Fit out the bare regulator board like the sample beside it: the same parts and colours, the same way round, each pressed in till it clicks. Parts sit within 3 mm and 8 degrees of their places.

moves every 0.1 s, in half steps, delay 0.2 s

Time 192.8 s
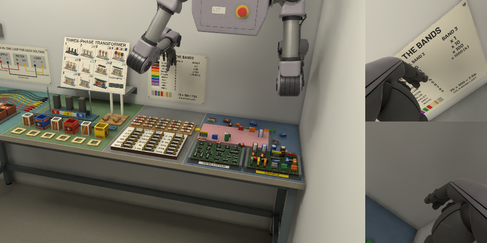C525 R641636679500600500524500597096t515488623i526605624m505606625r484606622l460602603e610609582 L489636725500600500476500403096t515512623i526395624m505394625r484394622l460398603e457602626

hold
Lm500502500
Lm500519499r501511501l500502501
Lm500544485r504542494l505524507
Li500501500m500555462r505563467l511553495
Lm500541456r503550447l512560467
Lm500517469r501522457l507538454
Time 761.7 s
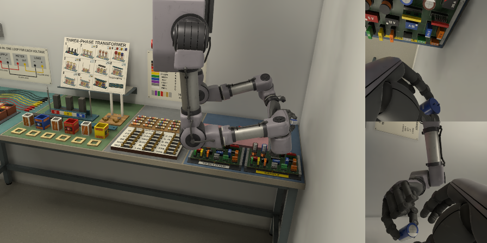C525 R617652584572526564452453574038t515521625i523574625m505574625r489540566l473538559e516642533 L625656596553485417530411535010t516471624i522437625m505455562r488457556l472460551e524641636

R509506511
hold
hold
Rt500503500i500499500m500499500
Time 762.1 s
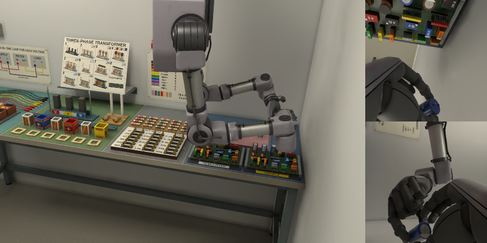C525 R621654590569529566451452573038t515521625i523574625m505574625r489540566l473538559e522641538 L625656596553485417530411535010t515471624i522437625m505455562r488457556l472460551e524641636

Rt500506500i500496500m500495500
hold
Rt500505500i500496500m500495500
Rt500505500i500496500m500495500
Rt500505500i500496500m500495500
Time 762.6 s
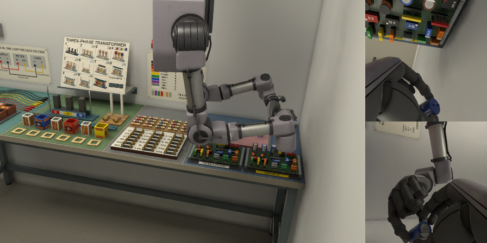C525 R621654590570529566451452573030t515525625i523570625m505570625r489540566l473538559e522641539 L625656596553485417530411535010t515471624i522437625m505455562r488457556l472460551e524641636

Rt500505500i500496500m500495500
Rt500499500i500496500m500495500
Ri500495500m500499500
Ri500495500m500501500
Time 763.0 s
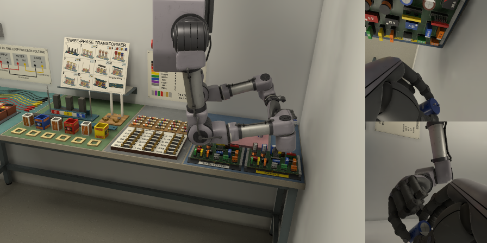C525 R621654590570529566451452573021t515529625i522566625m505564625r489540566l473538559e522641538 L625656596553485417530411535010t515471624i522437625m505455562r488457556l472460551e524641636

Rt501510497i500497499m500496498
Rt502527491i499491496m500488495r500500498l500500498
Rt503529490i499489496m500487495r500500497
Rt503530488i499486495m500486494l500500497
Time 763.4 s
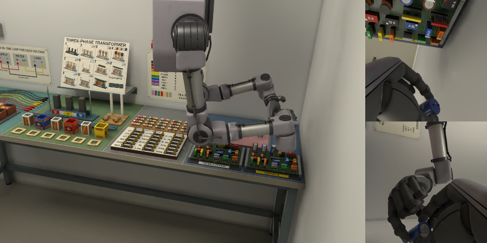C525 R621654590570529566451452573020t515528625i522563626m505563625r489540566l473538559e522641538 L625656596553485417530411535010t515471624i522437625m505455562r488457556l472460551e524641636

Rt504531487i499485494m500485493r500500497
Rr500500497l500500498
Rl500500498
Ri499485495r500500497l500500498 Lt502491498i499509497
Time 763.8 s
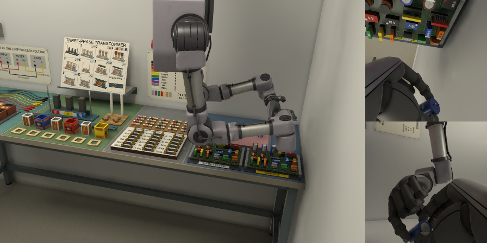C525 R621654590570529566451452573016t515531624i522563625m505562625r489540563l473538556e522641538 L625656596553485417530411535010t515471624i522437625m505455562r488457556l472460551e524641636

Lt501497499i500503499
Rr500501497l500501498 Lt500501500i500499500
hold
Li500499500
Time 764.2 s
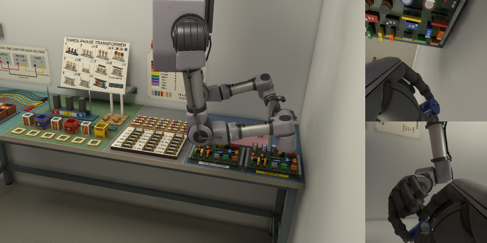C525 R621654590570529566451452573016t515531624i522563625m505562625r489540559l473538554e522641538 L625656596553485417530411535011t515472624i522437625m505455562r488457556l472460551e524641636

Rm500484493r500501499l500501498 Lt500501500i500499500
Lt500503500i500497500
Lt500507500i500494500m500501503r500501503l500501502
Lt500505500i500494500m500501506r500502506l500502505
Lr500503507l501502506
Li500498500m500500506r500502506l500501505
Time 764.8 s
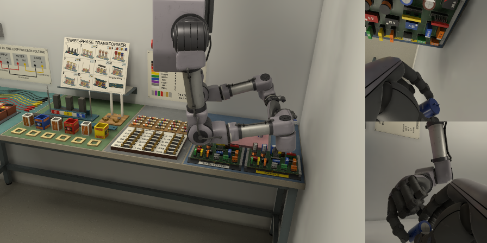C525 R621654590570529566451452573016t515532624i522563625m505562625r488542556l472539551e522641539 L625656596553485417530411535017t515476624i522433625m505455563r488457557l472460551e524641636

Lm500500506r500501504l500500503
L498500501l500500502
L492502510m500500503
L482508519r500500501
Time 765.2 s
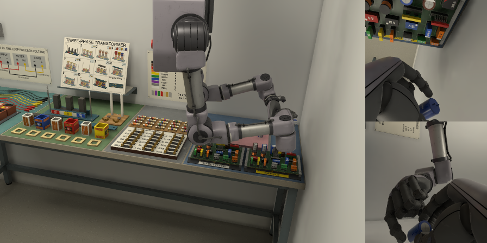C525 R621654590570529566451452573016t515532624i522563625m505562625r488542556l472539551e522641539 L625656596553485417530411535022t515479624i523429625m505456571r489460565l473462558e524641636

L467518519497496503500
L451526513492492506500
L440536503489488509500
L438538495489488509500
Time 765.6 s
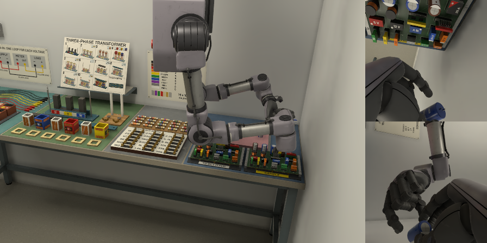C525 R621654591570529566451452573016t515532624i522563625m505562625r488542556l472539551e522641539 L622658599554485417531412536022t515479624i523428625m505456574r489460566l473462559e520642639

L460526494492492506500
L488508497496496502500
hold
R500500500t504529488i499484494m500484492r500501499l500501500
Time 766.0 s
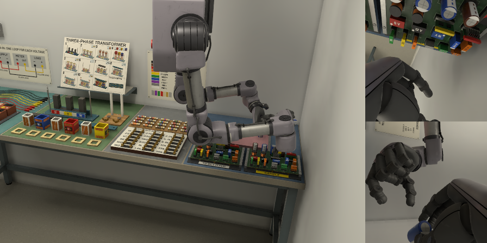C525 R621654590569529566451452573016t515532624i522563625m505562625r488542556l472539551e522641538 L610665599561483423533417545022t515479624i523428625m505456574r489460566l473462559e507642640

L498500501502502499500
R496502491499504507500 L497498503508506488500
R495504480499510513500 L498496505515510476500
R493506475500514515500 L494498507517512470500
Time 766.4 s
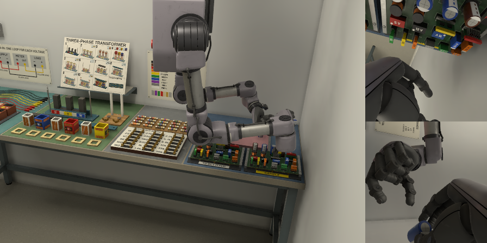C525 R621654590570529566451452573016t515531624i522563625m505562625r488543556l472540551e522641538 L610665599562483423532417545022t515479624i523428625m505456574r489460566l473462559e506642640

R493508475500516515500 L494498507519512469500
R494506476500514515500 L494496507519512469500
R494506476500514515500 L495496504519512469500
R496506476500514515500 L494496505519514469500
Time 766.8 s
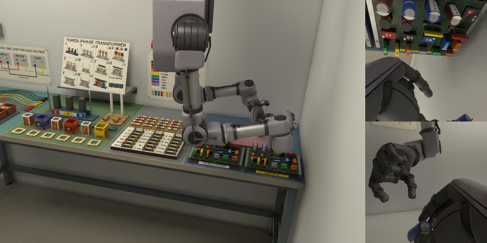C525 R620656585572537559464447577016t515531624i522563625m505562625r488543556l472540551e516642537 L609664601551481416518407532022t515479624i523428625m505456574r489460566l473462559e506642640

R494506476500514515500 L493498508520514471500
R495506478500514515500 L494498507518514472500
R494506476500514515500 L494498507520514471500
R496506476500514515500 L492498506520514471500
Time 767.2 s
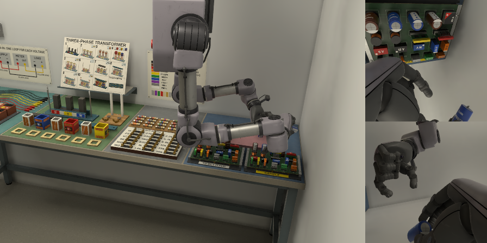C525 R618657580573545552478443579016t515531624i522563625m505562625r488543556l472540551e511642536 L607663602538483409499402518022t515479624i523428625m505456574r489460566l473462559e505642640

R496506476499514513500 L492498506518514472500
R496506476498516516500 L493500508518516472500
R494506476498514516500 L493500508521516473500
R495506478500514515500 L493500508521516473500
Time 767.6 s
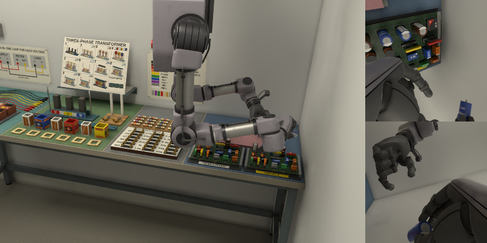C525 R617659575572553545493442581016t515531624i522563625m505562625r488543556l472540551e506642535 L605663603525490404478403505022t515479624i523428625m505456574r489460566l473462559e504642641

R496506476500514515500 L492500506519516474500
R494506476500514515500 L491502509519516474500
R496506476499514513500 L492502510519516474500
R496506476499514513500 L492500510521518473500
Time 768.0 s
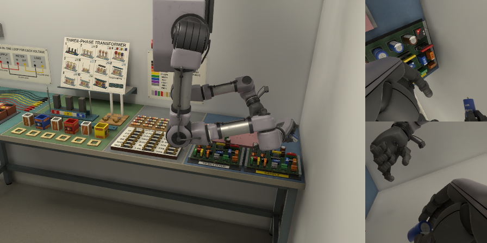C525 R616661569569562537508442581016t515531624i522563625m505562625r488543556l472540551e502642535 L603664604512501401458409495022t515479624i523428625m505456574r489460566l473462559e503642641

R496506477500514515500 L492502510522518475500
R496506477500514515500 L491502509520518476500
R496506476498514516500 L492502510520518476500
R494506476498514516500 L492502510520518476500
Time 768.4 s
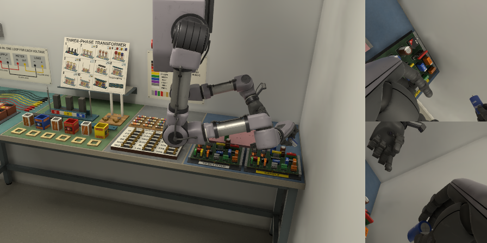C525 R615662564566568531521443579016t515531624i522563625m505562625r488543556l472540551e500641535 L601664606501513401442419489022t515479624i523428625m505456574r489460566l473462559e502642641

R496506476500514515500 L492504512522518475500
R496506476500514515500 L492504512522520475500
R496506476500514515500 L492504510522520477500
R496506477499514513500 L490504513522520477500
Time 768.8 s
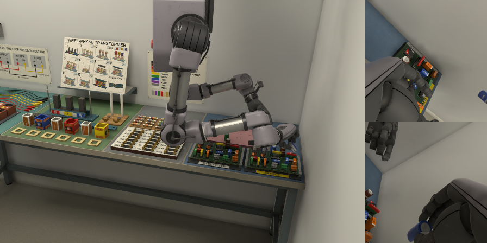C525 R613664558560576524538447576016t515531624i522563625m505562625r488543556l472540551e498641536 L598666609491531405425435486022t515479624i523428625m505456574r489460566l473462559e502642642

R496506477498514514500 L491504515521520478500
R496506477498514516500 L491504515521520478500
R496506477500514515500 L494504516521520479500
R497506475500514515500 L493504514521520479500
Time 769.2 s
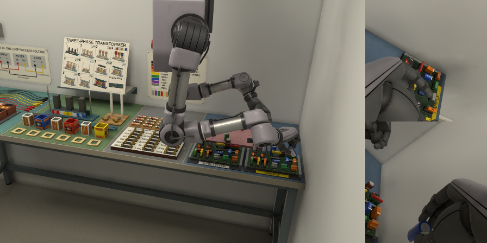C525 R612665553553583518551452571016t515531624i522563625m505562625r488543556l472540551e497641536 L596667612484548414413452490022t515479624i523428625m505456574r489460566l473462559e501642642

R497506475500514515500 L492502517523522479500
R496506476498514516500 L492502517523522479500
R496506476498514516500 L493504519523522479500
R497506475499514513500 L495504518522522481500
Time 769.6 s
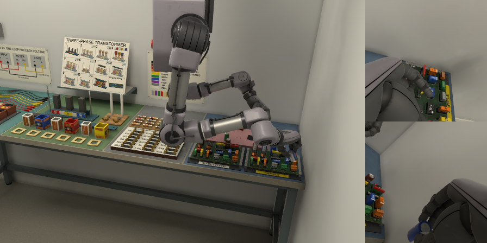C525 R611667547545589513563458565016t515531624i522563625m505562625r488543556l472540551e497641536 L594669616480564426405468497022t515479624i523428625m505456574r489460566l473462559e500642642

R497508475499514513500 L496502520522522481500
R496508476498514516500t503529488m500484492 L496502520522522481500
R496506477498514516500 L494502520522522481500
R496506477500514515500 L494502520525522482500
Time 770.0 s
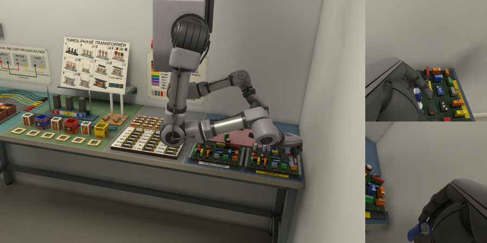C525 R610669542535593509574466558016t515531624i522563625m505562625r488543556l472540551e498641535 L593670621480578441402482509022t515479624i523428625m505456574r489460566l473462559e499642643

R497508475500514515500 L494500520525522482500
R497508473498514516500 L496500520523524483500
R497506475498514516500 L497500523524524485500
R498506477500514515500 L497500523526524484500
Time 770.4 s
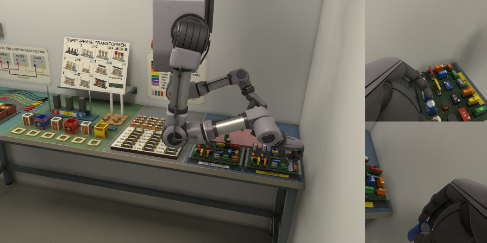C525 R609671536525597506583476550016t515531624i522563625m505562625r488543556l472540551e499642533 L592671626484590459403493523022t515479624i523428625m505456574r489460566l473462559e498642642

R497506475500514515500 L497500523526524484500
R495508474500514515500 L495498524524524485500
R496508476500514515500 L496496526524522485500
R497508475498514516500 L497496523524524485500
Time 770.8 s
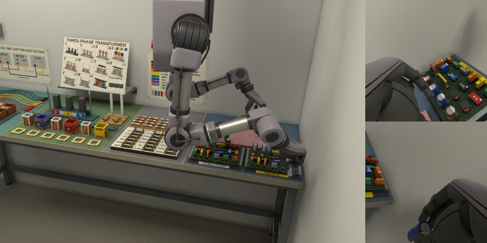C525 R608672531514599504590486540016t515531624i522563625m505562625r488543556l472540551e502642530 L592671632490597479408499540022t515479624i523428625m505456574r489460566l473462559e497641643

R497506475498514514500 L498496521523522488500
R498504486500508509500 L499498513515514493500
hold
L501500502502500499500
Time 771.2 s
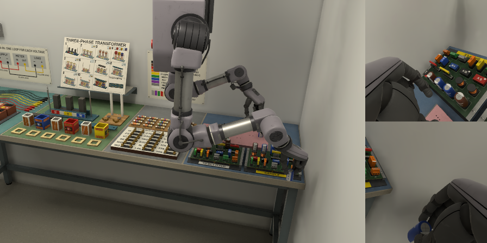C525 R606674525503600503595496531016t515531624i522563625m505562625r488543556l472540551e505642527 L592670638499600497417500555022t515479624i523428625m505456574r489460566l473462559e496641643

hold
hold
B499501501
B495504505
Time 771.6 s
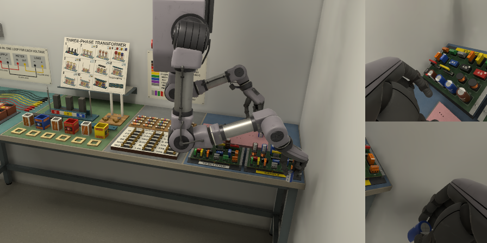C525 R606674525502600503595498530016t515531624i522563625m505562625r488543556l472540551e505642526 L592670639500600500418500557022t515479624i523428625m505456574r489460566l473462559e496641643

B489509513
B481516524
B472523534
B465528542
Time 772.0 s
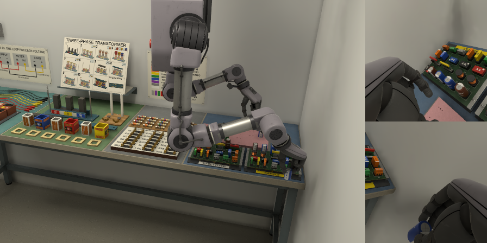C525 R605674530502600503595498532016t515531624i522563625m505562625r488543556l472540551e504642528 L587670643500600500416500555022t515479624i523428625m505456574r489460566l473462559e493641645

B459532548
B454536555
B450538559
R500500500 B447540563
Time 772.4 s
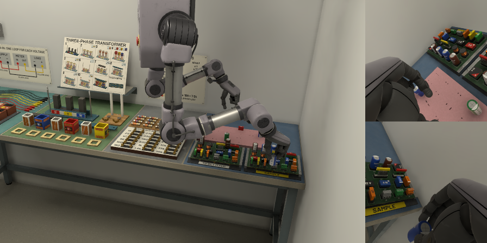C525 R595674556501600503590498544016t515531624i522563625m505562625r488543556l472540551e496642540 L563670667500600500410500543022t515479624i523428625m505456574r489460566l473462559e471641655

B446541564
B446541564
B447541563
B451538559
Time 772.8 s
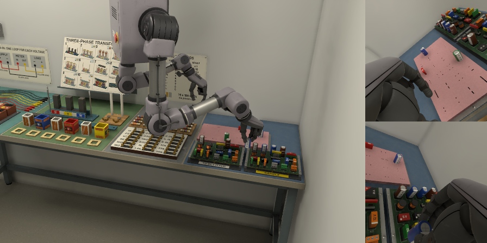C525 R578674587500600503581498558016t515531624i522563625m505562625r488543556l472540551e481642557 L528670691500600500404500528022t515479624i523428625m505456574r489460566l473462559e436641665

B455535554
B459532549
B466527541
B473522533
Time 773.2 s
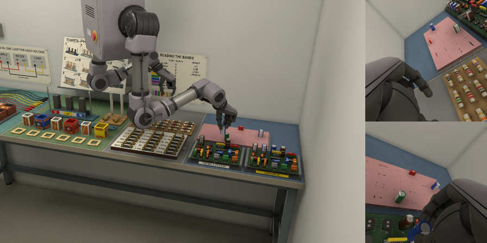C525 R551674620500600503568498573016t515531624i522563625m505562625r488543556l472540551e464642570 L481670712500600500400500508022t515479624i523428625m505456574r489460566l473462559e400641668

B481516524
L504500498 B489509513
hold
hold
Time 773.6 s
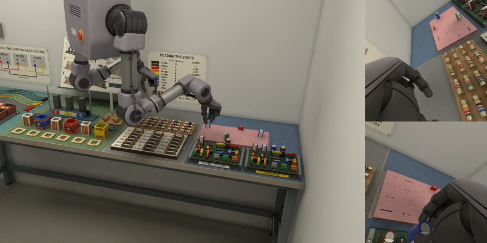C525 R537674632500600503562498579016t515531624i522563625m505562625r488543556l472540551e454642576 L460670718500600500400500500022t515479624i523428625m505456574r489460566l473462559e380641667

hold
Rt503528489i499484494m500483492
hold
hold
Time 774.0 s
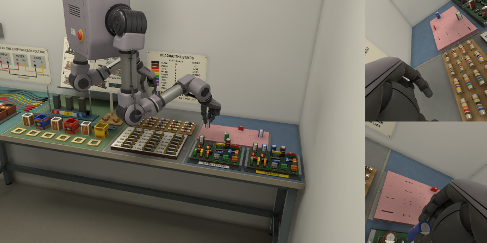C525 R537674633500600503561498579016t515531624i522563625m505562625r488543556l472540551e453642576 L459670718500600500400500499022t515479624i523428625m505456574r489460566l473462559e379641666

hold
R520536504502510499500
R535568509502520499500
R529574507502516499500t503531488i499483494m500482491
R514560502502508499500t504535485i498481493m500481490
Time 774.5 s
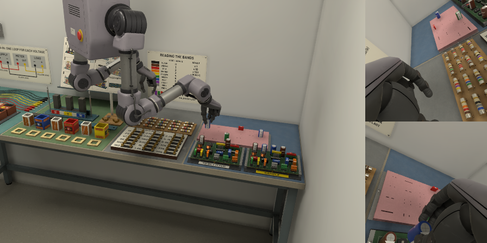C525 R538677633500600504563497578016t515531624i522563625m505562625r488543556l472540551e453642576 L459670718500600500400500499022t515479624i523428625m505456574r489460566l473462559e379641666

R504534498500504500500t505539481i498479491m500479488
R500512500
hold
hold
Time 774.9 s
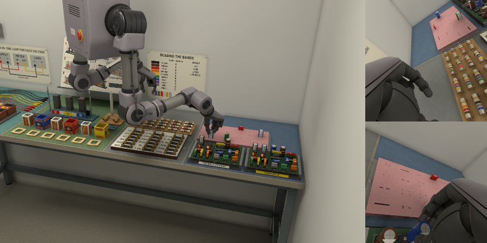C525 R542689634500600504569497572016t514531624i522562625m505561625r488543556l472540551e454642578 L459670718500600500400500499022t515479624i523428625m505456574r489460566l473462559e378641666

hold
hold
R502498499
hold
R503498501
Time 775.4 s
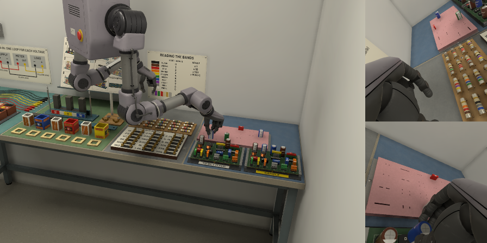C525 R542689634500600504569497572016t514531624i522562625m505561625r488543556l472540551e454642578 L459670718500600500400500499022t515479624i523428625m505456574r489460566l473462559e378641666

hold
hold
hold
R500518500
R498534501
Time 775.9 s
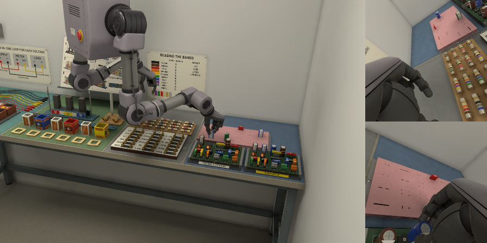C525 R542689634500600504569497572016t514531624i522562625m505561625r488543556l472540551e454642578 L459670718500600500400500499022t515479624i523428625m505456574r489460566l473462559e378641666

R498534501
R497526499
R500514500
R500510500
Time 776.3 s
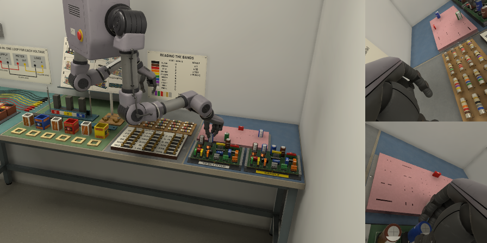C525 R542695634500600504569497572016t514531624i522562625m505561625r488543556l472540551e454642578 L459670718500600500400500499022t515479624i523428625m505456574r489460566l473462559e378641666

R500508500
R500506500
R500504500t507539481
hold
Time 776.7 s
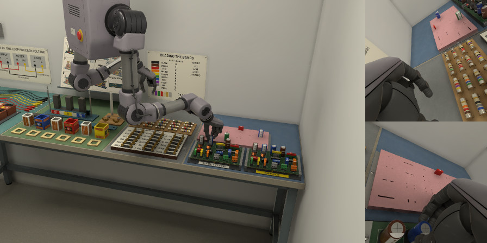C525 R542697634500600504569497572016t514531624i522562625m505561625r488543556l472540551e454642578 L459670718500600500400500499022t515479624i523428625m505456574r489460566l473462559e378641666

hold
R497506499t507541479i498479491m500478488
R497512497
R494516496t507544477i498477490m500477487
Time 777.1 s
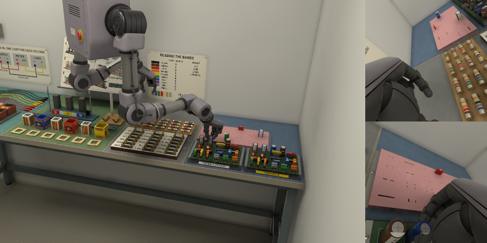C525 R542698634500600504569497572016t515531624i522562625m505561625r488543556l472540551e454642578 L459670718500600500400500499022t515479624i523428625m505456574r489460566l473462559e378641666

R491520495500500500500
R489524496
R487528495t507545474i498478491m500478489
R487532495
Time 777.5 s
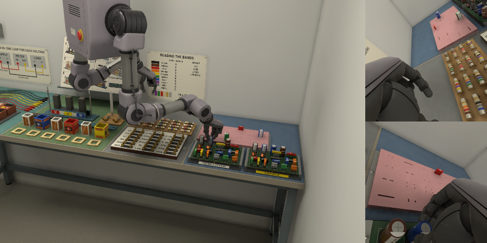C525 R542698634501600505569496572015t515531624i522562625m505561624r488543556l472540551e454642578 L459670718500600500400500499022t515479624i523428625m505456574r489460566l473462559e378641666

R484534494
R483538492
R481542493
R481542491
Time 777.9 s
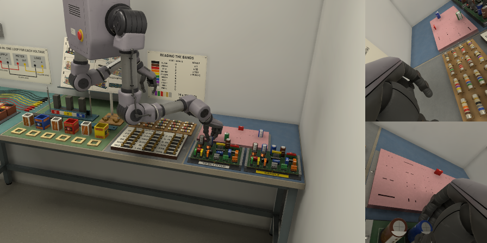C525 R542698634502600505569495572015t515532624i522562625m505562625r488543556l472540551e453642578 L459670718500600500400500499022t515479624i523428625m505456574r489460566l473462559e378641666

hold
hold
R487532495
R492522497
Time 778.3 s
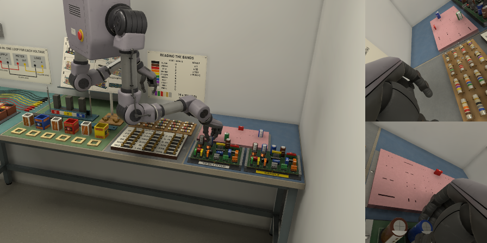C525 R542699634503600506569494572015t515532623i522563625m505562625r488543556l472540551e452642578 L459670718500600500400500499022t515479624i523428625m505456574r489460566l473462559e378641666

R497512499
R500504500t505535484i499483493m500483492
R500504500t501513496i500494498m500494497
R500504500t500500499i500501500m500500499
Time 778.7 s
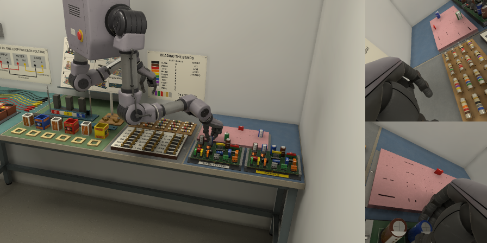C525 R542698634501600505569496572015t515532623i522563625m505562625r488543556l472540551e453642578 L459670718500600500400500499022t515479624i523428625m505456574r489460566l473462559e378641666

Rt500500499m500501500
Rt500500499
Ri500501500m500501500
Rt500498500i500503500m500503500
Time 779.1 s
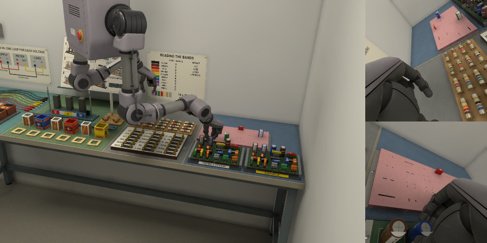C525 R542698634501600505569496572020t515529623i522565625m505564625r488543556l472540551e454642578 L459670718500600500400500499022t515479624i523428625m505456574r489460566l473462559e378641666

Rt500493501i501507500m500507500r500499503l500499502
Rt500491501i501508500m500509500r500498506l500499504
Rt500494501i500505500m500505500r500497507l500499504
Rt500498500i500501500r500498506l500499505
R500492500i500499500r500499504l500499504
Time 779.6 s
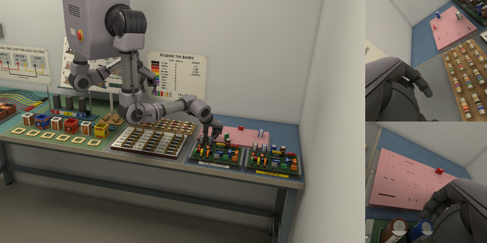C525 R542699634500600505569496572035t515522624i523572625m505572625r488541560l473539554e454642578 L459670718500600500400500499022t515479624i523428625m505456574r489460566l473462559e378641666

R500482500r500500503l500499503
R500470500l500499502
R500458500
R500434500
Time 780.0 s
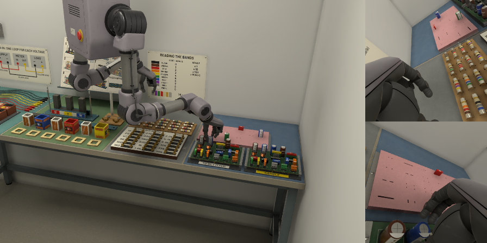C525 R542697634501600505569496572035t515522624i523572625m505572625r489540565l473538558e454642578 L459670718500600500400500499022t515479624i523428625m505456574r489460566l473462559e378641666

R502424499
R502446499
R500482500
hold
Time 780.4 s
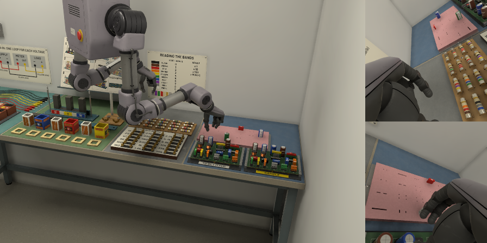C525 R542682634501600505569496572035t515522624i523572625m505572625r489540566l473537559e454642578 L459670718500600500400500499022t515479624i523428625m505456574r489460566l473462559e378641666

hold
B501499501
B504495507
B509488519
B516479533
